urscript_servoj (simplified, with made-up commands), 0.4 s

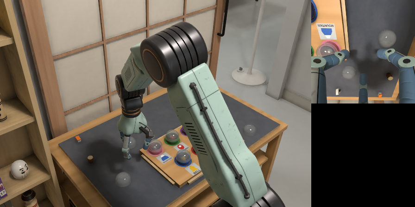R joints 96 28 110 16 44 -79, -74 -467 102, 0 0 -100, 87 -49 0, 63, tips 0 -40 147, 35 20 147, -34 20 146. Torso joints 160. Base. Camera 386 196 861, -52 -62 -58, -76 64 0
servoj([1.6835, 0.4974, 1.9160, 0.2826, 0.7706, -1.3809])
rq_move(141)
set_thumb([0.000, -0.040, 0.147])
set_index([0.035, 0.020, 0.147])
set_middle([-0.034, 0.020, 0.146])
set_torso([0.160])
set_base([0.000, 0.000, 0.0000])

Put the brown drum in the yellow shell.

servoj([1.5917, 0.5723, 1.7466, 0.2645, 0.8442, -1.2600])
rq_move(174)
set_thumb([0.000, -0.032, 0.146])
set_index([0.028, 0.016, 0.146])
set_middle([-0.029, 0.017, 0.146])
